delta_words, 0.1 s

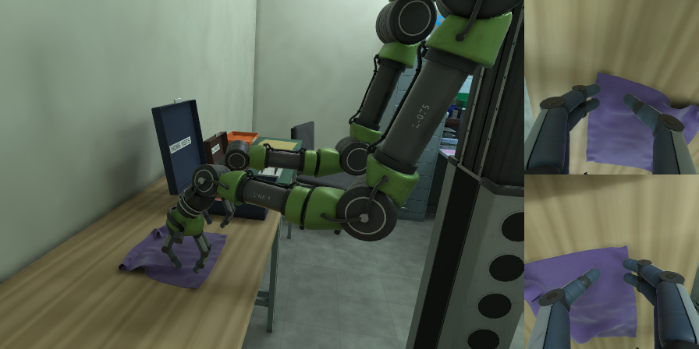R -125 475 953, 2 100 0, 97 -2 -24, 32, tips 0 -25 145, 12 24 146, -12 24 146. L -165 475 709, 3 100 0, -100 3 8, 31, tips 0 25 146, 12 -24 147, -12 -24 147. Base. Camera 1356, 1 31 95, 100 -5 0

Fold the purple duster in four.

R right 8 down 13 tipaway 0 open 1t500500500i500500500m500500500 L right 7 down 13 near 2 tipaway 0 open 1t500500500i500500500m500500500 B500500500
